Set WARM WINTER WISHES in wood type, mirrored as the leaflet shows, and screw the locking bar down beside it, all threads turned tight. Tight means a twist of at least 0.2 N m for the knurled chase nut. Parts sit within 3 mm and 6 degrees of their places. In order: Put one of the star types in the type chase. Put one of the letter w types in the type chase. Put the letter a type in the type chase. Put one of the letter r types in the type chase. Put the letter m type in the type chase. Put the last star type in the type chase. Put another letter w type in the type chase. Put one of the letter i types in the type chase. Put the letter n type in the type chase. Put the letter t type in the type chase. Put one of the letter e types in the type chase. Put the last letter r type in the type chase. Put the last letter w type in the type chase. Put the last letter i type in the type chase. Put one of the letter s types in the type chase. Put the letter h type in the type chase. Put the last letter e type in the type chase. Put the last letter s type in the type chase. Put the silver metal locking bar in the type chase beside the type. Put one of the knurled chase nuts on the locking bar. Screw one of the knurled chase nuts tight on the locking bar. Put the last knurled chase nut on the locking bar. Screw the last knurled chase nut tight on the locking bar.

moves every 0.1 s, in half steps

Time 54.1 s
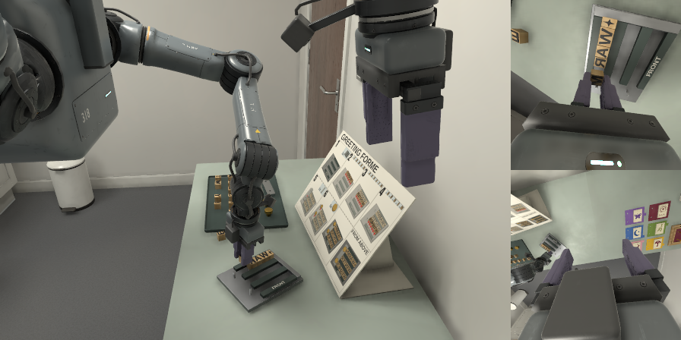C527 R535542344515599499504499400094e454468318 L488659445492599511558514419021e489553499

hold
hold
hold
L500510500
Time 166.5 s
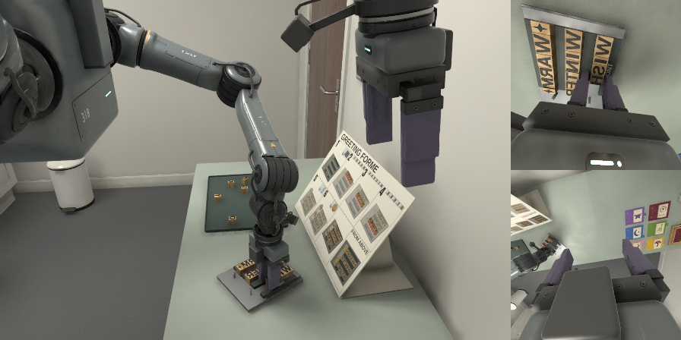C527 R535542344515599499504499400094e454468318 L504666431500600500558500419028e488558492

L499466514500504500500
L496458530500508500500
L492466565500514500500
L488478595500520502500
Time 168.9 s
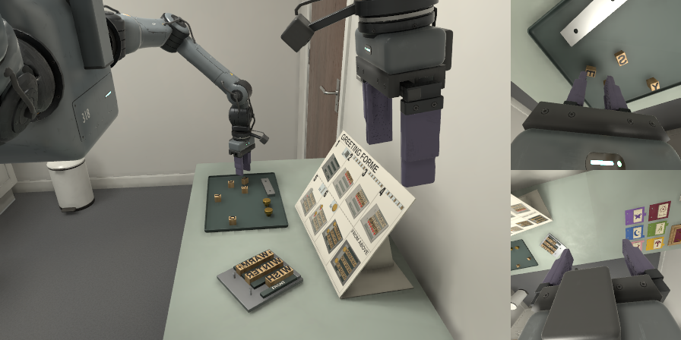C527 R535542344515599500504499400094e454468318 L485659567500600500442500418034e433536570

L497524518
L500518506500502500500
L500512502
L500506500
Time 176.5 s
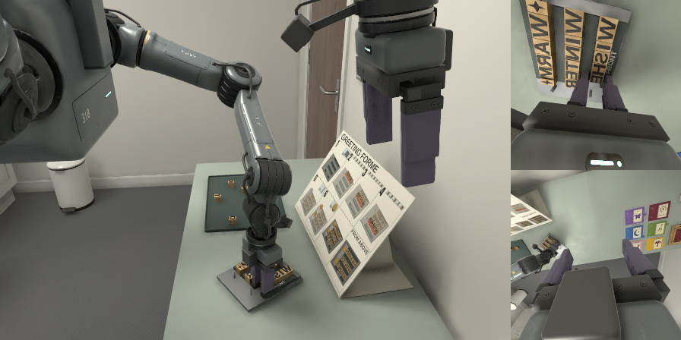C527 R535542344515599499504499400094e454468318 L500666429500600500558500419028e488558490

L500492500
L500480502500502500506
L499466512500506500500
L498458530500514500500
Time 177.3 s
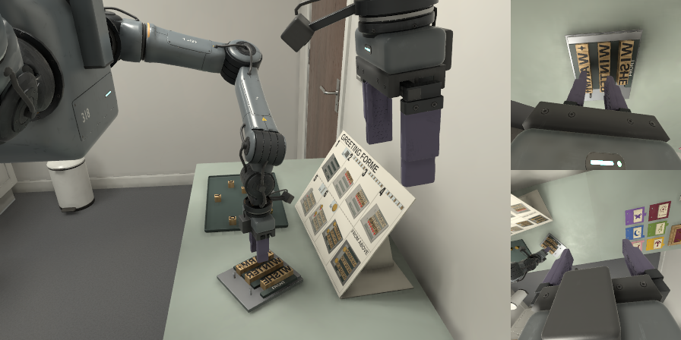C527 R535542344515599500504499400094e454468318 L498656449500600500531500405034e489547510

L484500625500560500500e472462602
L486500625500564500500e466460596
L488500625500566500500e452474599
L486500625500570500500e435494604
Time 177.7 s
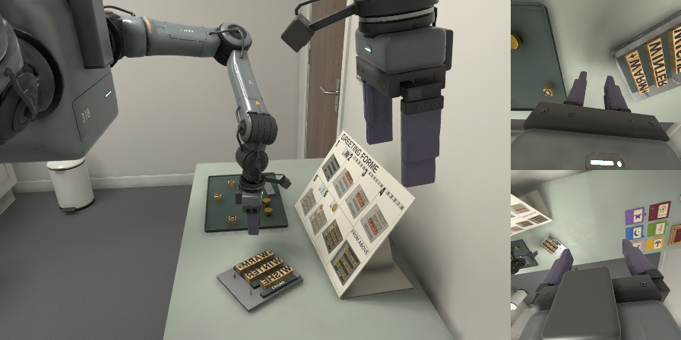C527 R535542344515599500504499400094e454468318 L495656477500600500484500401034e481539533

L486502625500572500500e422502601
L486502625502572500500e418500591
L488500625502570500500e415494582
L486500625500568500500e414488572
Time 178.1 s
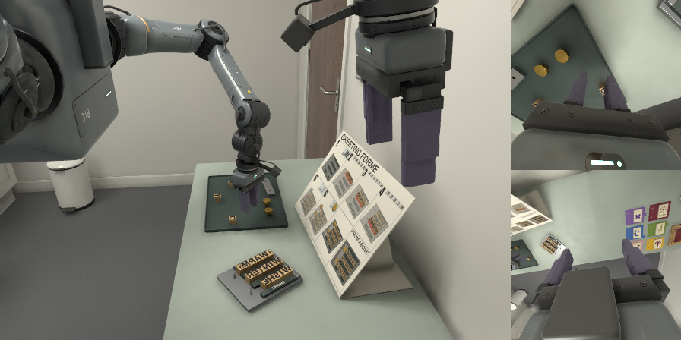C527 R535542344515599500504499400094e454468318 L492656505500600500435500424034e462539554

L488500625500568500500e414490562
L488500623500564500500e421490549
L486500619500558500500e428492539
L489502611500552500500e436498530
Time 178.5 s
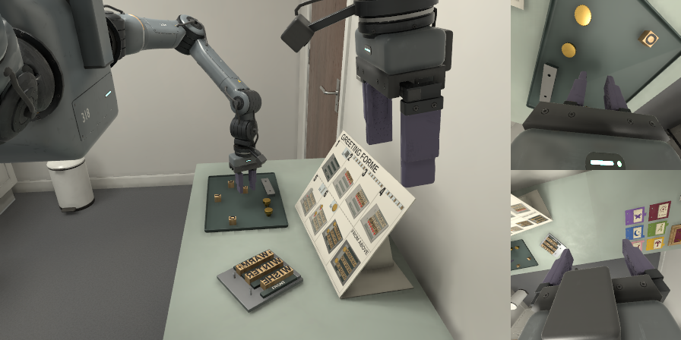C527 R535542344515599500504499400094e454468318 L489656533500600500407500463034e444536566

L490506595502540500500
L491512577502530500500
L495518554500522500500
L496524538500516500500
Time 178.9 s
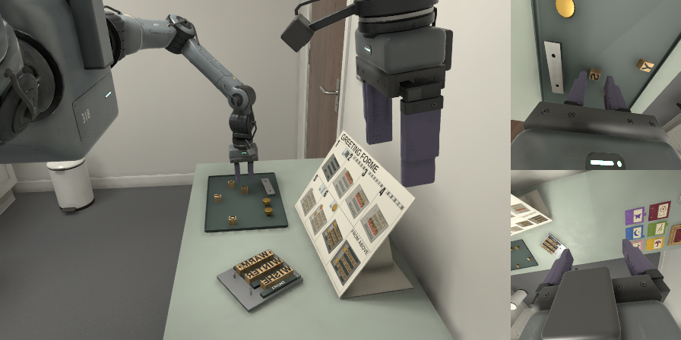C527 R535542344515599500504499400094e454468318 L487659550500600500401500487034e437537568

L499522518500510500500
L500518506
L500512500500502500500
L500506500
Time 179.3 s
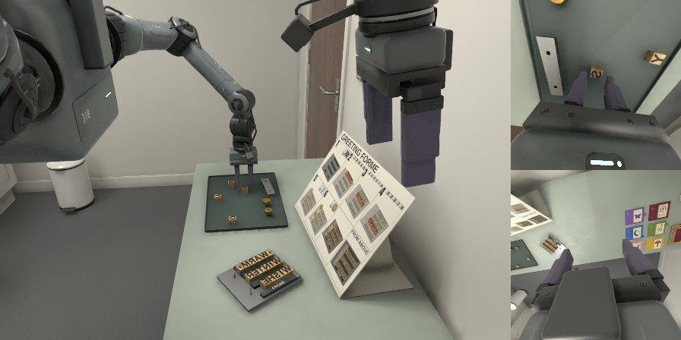C527 R535542344515599499504499400094e454468318 L487663553500600500400500492034e438538568

L500502500
hold
hold
L500506500
L502514500500502500500
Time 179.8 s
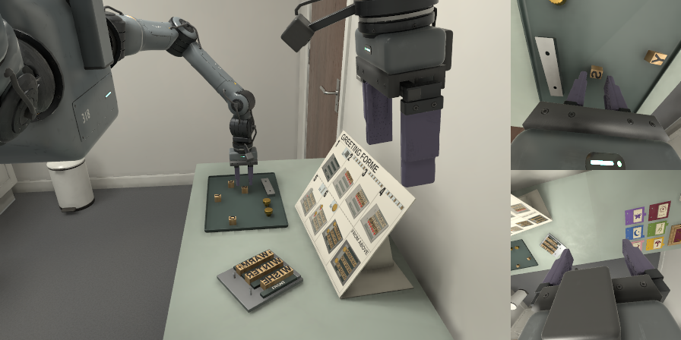C527 R535542344515599499504499400094e454468318 L487664553500600500400500492034e439538568

L502518500
L500520502500500500481
L500516502
L500510500
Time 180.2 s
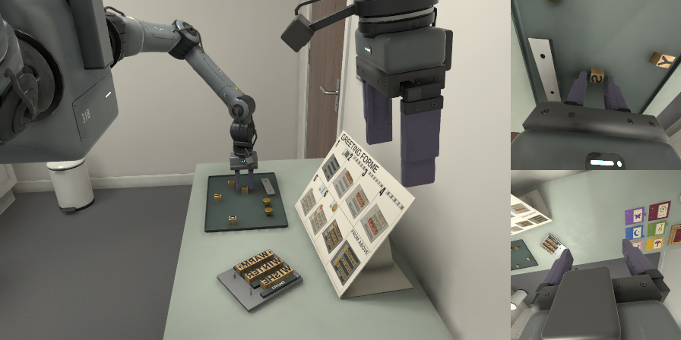C527 R535542344515599499504499400094e454468318 L487668553500600500400500493034e441540566

hold
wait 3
L500500500500500500491
hold
hold
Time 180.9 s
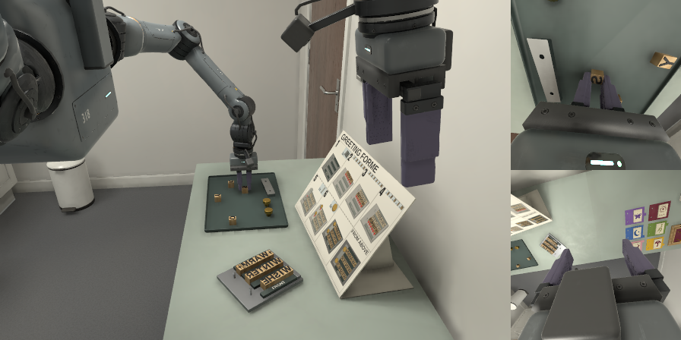C527 R535542344515599499504499400094e454468318 L487668553500600500400500493021e441541566

L500492500
L500480500
L500462500
L501450492500496500500
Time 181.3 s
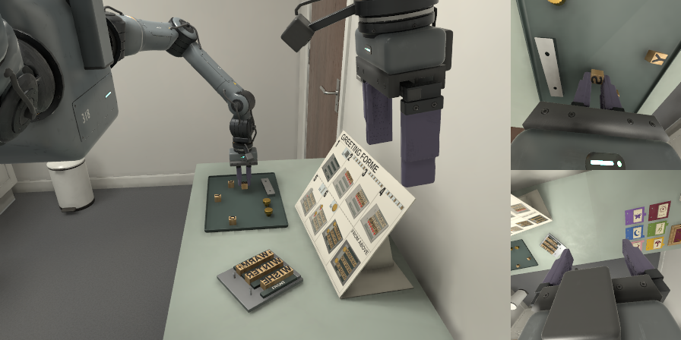C527 R535542344515599500504499400094e454468318 L487662553500600500400500492021e439539568

L504452466500484498500
L506464433500474498500
L508478405502464498500e531498488
L513488387502454498500
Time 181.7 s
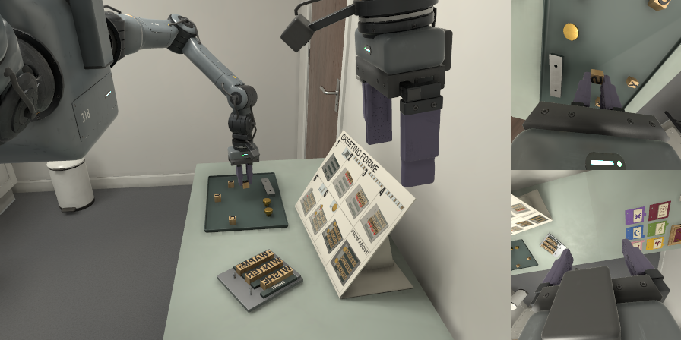C527 R535542344515599499504499400094e454468318 L488655536502600501405502470021e439536568

L512496379500448498500
L508498379500444498500
L508498379502440496500
L510498379504436496500e580528443
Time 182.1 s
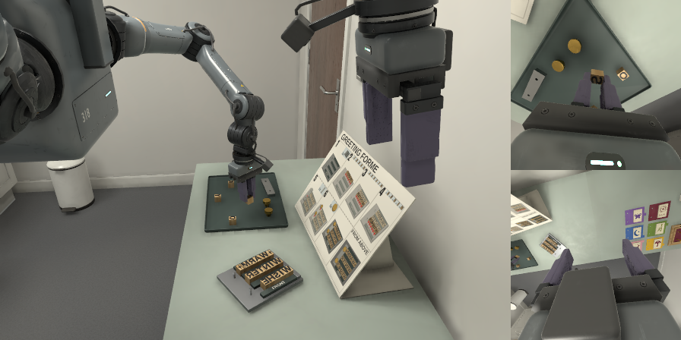C527 R535542344515599499504499400094e454468318 L490654509504600503427505432021e453541560

L510498377504432498500e588530428
L510496379502432498500e583534417
L508498379504432498500e578536407
L508498381504432500500e572536397
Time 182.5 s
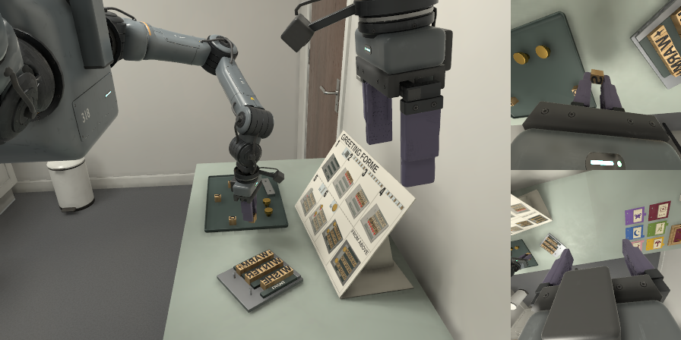C527 R535542344515599499504499400094e454468318 L493654482502600508470508405021e472549542

L508498377504432500500e573518385
L508496379504434500500e574492371
L508496379504438500500e563482364
L508496379504440500500e547482365
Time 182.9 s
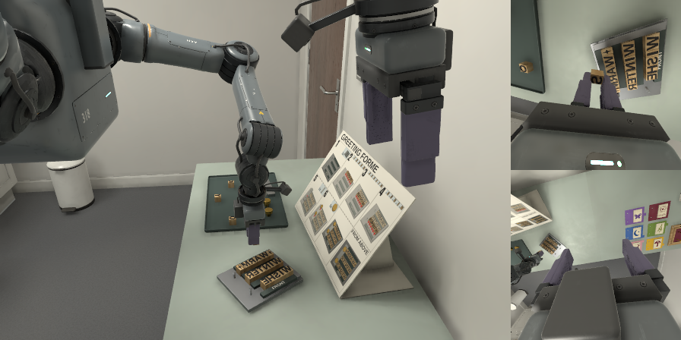C527 R535542344515599499504499400094e454468318 L494653455498599511519511402021e487549514

L507498385504446500500e528492378
L507500395502454500500e511510397
L504506412502464502500e502512414
L503510428502472502500e501498420
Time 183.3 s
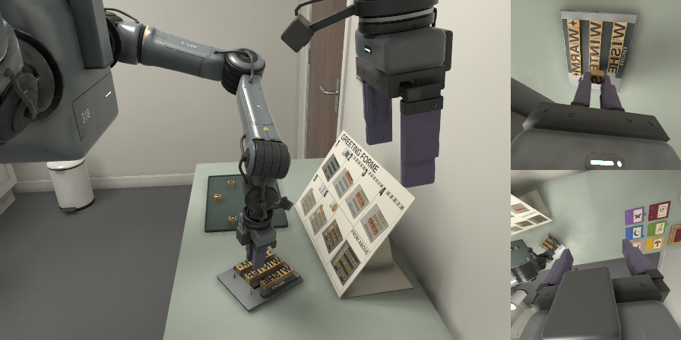C527 R535542344515599499504499400094e454468318 L496654433493599512549514414021e491550490

L505516448500480500500e496504444
L504522468500486500500e494512462
L501522484500492500500e494514476
L501516492
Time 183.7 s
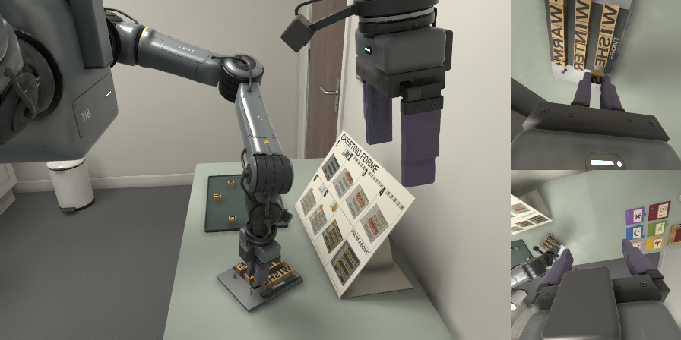C527 R535542344515599499504499400094e454468318 L496658426492599512557514419021e490551479

L500510500500498500500
L500506502
L500504500
hold
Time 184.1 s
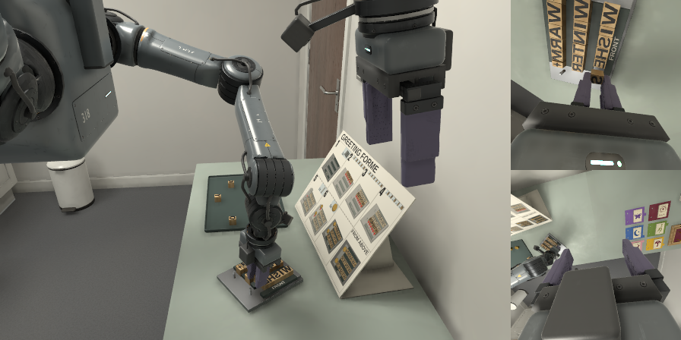C527 R535542344515599499504499400094e454468318 L496659426492599512558514419021e489552479

L500500500
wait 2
L500510500
L500518500
L500520500
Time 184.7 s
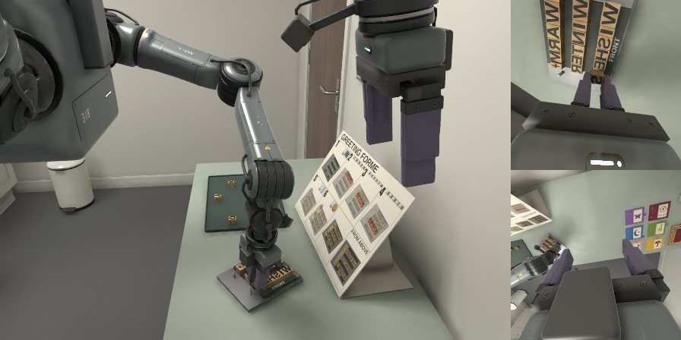C527 R535542344515599499504499400094e454468318 L496661426492599512558514420021e489554478

L502516500
L502510498
L502506496498500498500
L502508498492500495500
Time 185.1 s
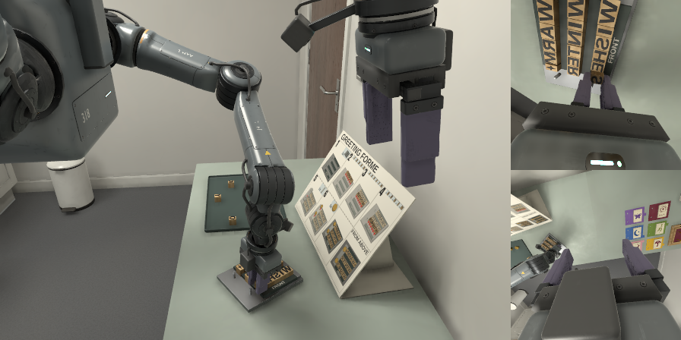C527 R535542344515599499504499400094e454468318 L497664426492599511558514419021e488555478

L500510500487500491500
L500512502485500489500
L500510502485500491500
L500504502492500495500
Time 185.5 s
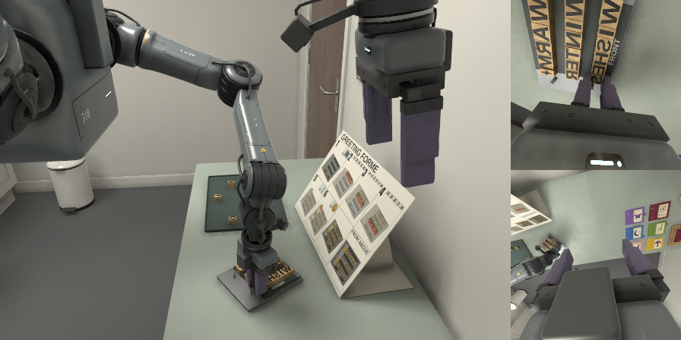C527 R535542344515599500504499400094e454468318 L497666426499600501558501419021e489556487

L500500500
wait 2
L500500500500500500510
L500500500500500500507
hold
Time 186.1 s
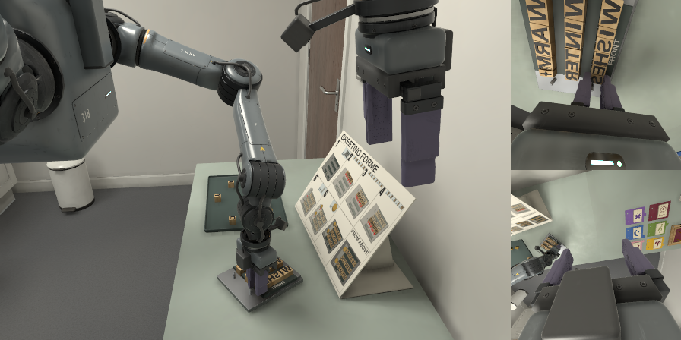C527 R535542344515599499504499400094e454468318 L497666426500600500558500419021e489556488

hold
hold
hold
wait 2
L500492500
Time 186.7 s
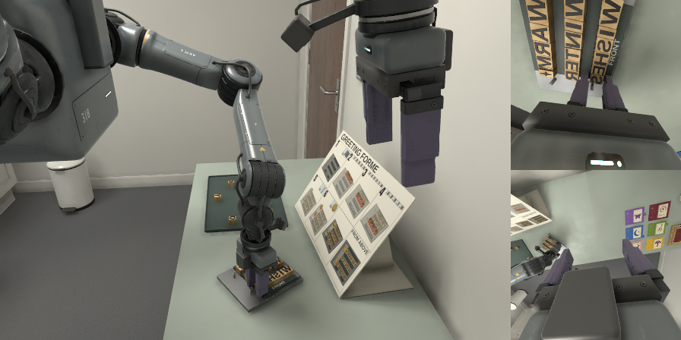C527 R535542344515599499504499400094e454468318 L497666426500600500558500419028e489556488

L500482502500500500512
L501468512500504500500
L502458526500510500500
L506464558500520500500
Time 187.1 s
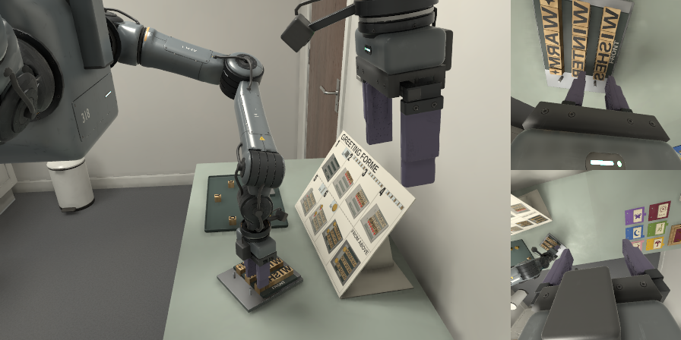C527 R535542344515599499504499400094e454468318 L497659429500600500555500417040e490552492

L506478590500528500500
L505490612500536500500e496460590
L506496620500540502500
L506500622500544502500
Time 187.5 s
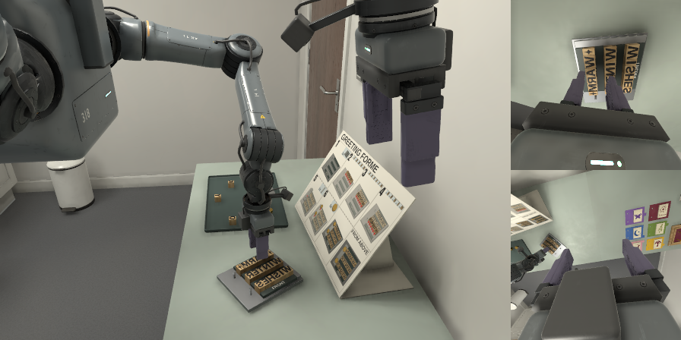C527 R535542344515599500504499400094e454468318 L498656452500600500531500405040e489543512

L506500622500548500500
L506500620500550500500e462478595
L506500622500552500500e448496598
L506500622500554500500e440496596
